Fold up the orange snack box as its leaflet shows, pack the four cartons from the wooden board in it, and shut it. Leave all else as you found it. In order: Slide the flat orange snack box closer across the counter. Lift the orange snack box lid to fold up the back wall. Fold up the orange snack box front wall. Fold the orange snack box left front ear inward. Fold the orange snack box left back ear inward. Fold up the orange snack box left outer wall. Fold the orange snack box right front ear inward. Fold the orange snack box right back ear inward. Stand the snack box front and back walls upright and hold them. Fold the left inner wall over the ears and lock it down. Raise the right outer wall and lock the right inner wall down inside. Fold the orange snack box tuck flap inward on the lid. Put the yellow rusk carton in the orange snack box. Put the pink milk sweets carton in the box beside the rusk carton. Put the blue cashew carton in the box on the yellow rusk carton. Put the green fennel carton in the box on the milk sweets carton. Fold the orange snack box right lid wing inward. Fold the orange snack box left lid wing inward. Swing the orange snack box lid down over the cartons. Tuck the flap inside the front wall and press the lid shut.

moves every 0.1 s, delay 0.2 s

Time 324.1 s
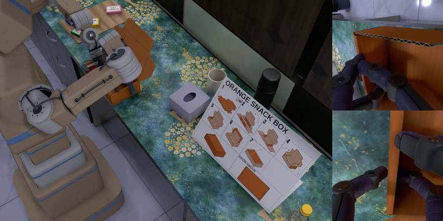C553 R457790497511599506441502581010t500492645i500518644e463698446 L438786500537577448455564563000t500469635i500461656e375719575

R499497499i500503502 Lt500497497i500552484
R498486501501500500500i500498501 Li500550486
R497472503501500501500 Lt500496496i500548487
R496461503504500503500t500500501 Li500547488
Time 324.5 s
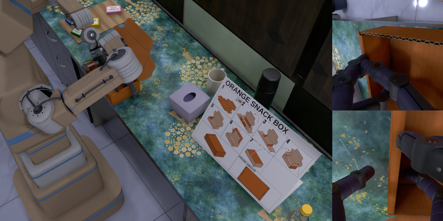C553 R457790497511599506441502581040t500473645i500530646e463698446 L439785499536579450454561564000t500471636i500466655e377717573

R498456502506502506500t500493501i500506500 Lt500496495i500545489
R505463498508511514500t500481500i500518500 Li500544490
R512473495509520521500t500480500i500520500 Li500540491
R516481494509524525500 Li500542490
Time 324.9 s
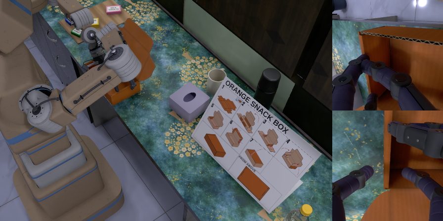C553 R456776498507599511442495582041t500471646i500528646e463691440 L439785499535579450454561564000t500472636i500466656e377717573

R516482495509525526500 Li500540491
R517481497510526526500 Li500539492
R518482498510526526500e510519467 Li500538492
R519484501510525526500 Lt500495496i500537492
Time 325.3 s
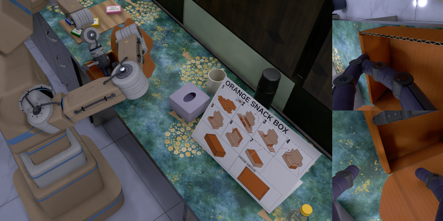C553 R462765497477593529483467593079t500452646i500548647e471697421 L439785499535579450454561564000t500473635i500466656e377717573

R521485505510525526500 Li500537492
R524487511510525525500 Li500535493
R527489517509525525500 Li500534493
R528492528509525525500 Lt500495497
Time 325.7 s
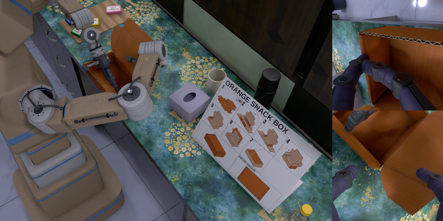C553 R471758499460575553531457585080t500451646i500548646e474707410 L439785499535579450454561564000t500473636i500466656e377717573

R524494538510523522500
R509496545509517516500
R495497545508512508500t500504500i500496500
R490498530509506497500t500507500i500490500
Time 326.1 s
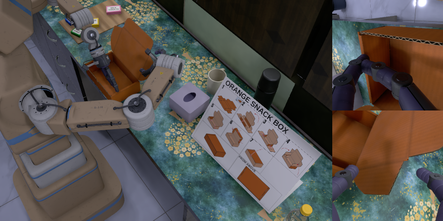C553 R481755510459555572567464565080t500451646i500548646e475715412 L439785499535579451454561564000t500472636i500465656e377717573

R492499513511502488500t500504500i500495500 Lt500495497
R494498502514500480500t500502500i500497500e499512478
R494497498516500477500t500501500i500497500e498512473 Li500535492
R493496496516500478500t500506499i500491499
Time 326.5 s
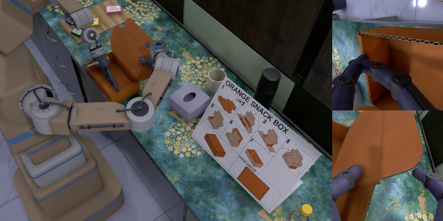C553 R480754523467545583573457553068t500457646i500542647e475723414 L439785499535579450454561565000t500472636i500465656e377717573

R492496496515500479500t500510499i500484498 Li500535493
R492496496514500480500t500515498i500479496 Lt500496496
R492497495515500480500t500504500i500501501
R492499495515500480500t500505500i500495500 Li500535494
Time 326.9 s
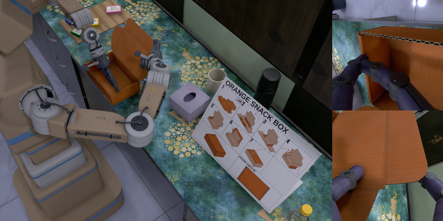C553 R477753521480533592552423538060t500459646i500535646e474730401 L439785499535580451454561565000t500471636i500465655e377717573

R493501496514500480500t500507499i500489498
R493503497514500479500t500514498i500477495 Lt500496496
R493504497515500479500t500517497i500474493
R494505496514500480500t500521494i500466487
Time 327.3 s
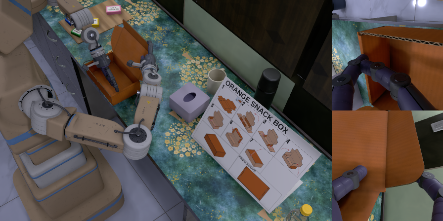C553 R474752519487518597529407521051t500464645i500532646e472736395 L439785499535580451453561565000t500471636i500464656e377717573

R493508496513500481500t500513496i500471488e495516497
R493510496512500482500t500502499i500480492e495515499 Lt500496497
R493512496511500483500t500504501i500479494 Li500536493
R494512497510500485500t500503501i500481494
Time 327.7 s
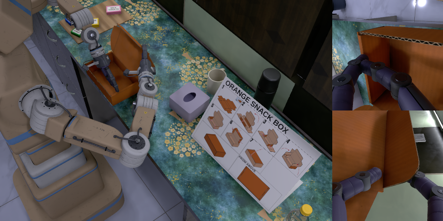C553 R473752518490503599505400504016t500486640i500518643e470741393 L439785499535580451454561565000t500471635i500464656e377717573

R495512498509499486500t500505500i500479492
R496511499508499488500t500504499i500480491
R497510499507499490500t500502500i500484494
R497507500504499494500t500498502i500491498
